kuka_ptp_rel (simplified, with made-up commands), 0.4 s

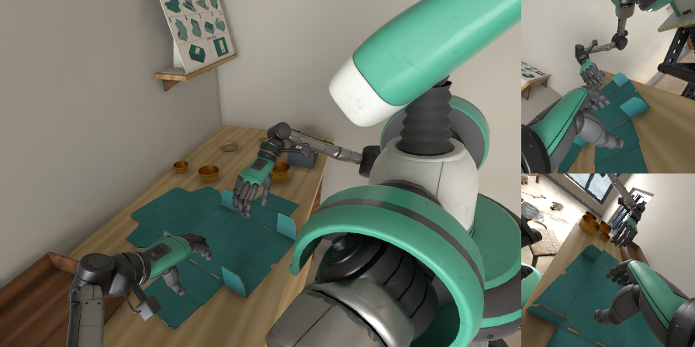R joints 38 41 -30 115 89 -78 -43, 420 -70 115, 0 21 -98, 1 98 21, 69, tips 15 6 124, 21 90 125, 4 89 125, -13 90 122, -27 89 109. L joints 52 76 -54 109 137 -62 -82, 404 189 115, -2 -39 -92, 4 92 -39, 72, tips 15 -3 126, 21 -90 125, 4 -91 125, -13 -92 121, -27 -88 109. Torso joints 216. Base. Camera 36 463 628, 48 -70 -52, -83 -56 -1

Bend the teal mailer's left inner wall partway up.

R: PTP_REL {A1 15.36, A2 -15.31, A3 -10.08, A4 -17.96, A5 -6.79, A6 -3.48, A7 0.53}
R: GRIP(35.0)
R: SET_thumb({thumb_x 0.4, thumb_y 13.0, thumb_z 0.0})
R: SET_index({index_x -0.2, index_y -14.4, index_z 0.4})
R: SET_middle({middle_x 0.0, middle_y -13.8, middle_z 0.3})
R: SET_ring({ring_x 0.0, ring_y -14.2, ring_z 0.0})
R: SET_little({little_x 0.3, little_y -11.0, little_z 0.0})
L: PTP_REL {A1 1.47, A2 -3.35, A3 -0.16, A4 -17.93, A5 9.59, A6 -12.94, A7 -11.41}
L: GRIP(51.0)
L: SET_thumb({thumb_x 0.2, thumb_y -11.1, thumb_z 0.1})
L: SET_index({index_x 0.0, index_y 8.6, index_z -0.1})
L: SET_middle({middle_x 0.0, middle_y 8.5, middle_z 0.1})
L: SET_ring({ring_x 0.0, ring_y 8.4, ring_z 0.5})
L: SET_little({little_x 0.0, little_y 4.7, little_z -0.1})
SET_torso({t1 1.3})
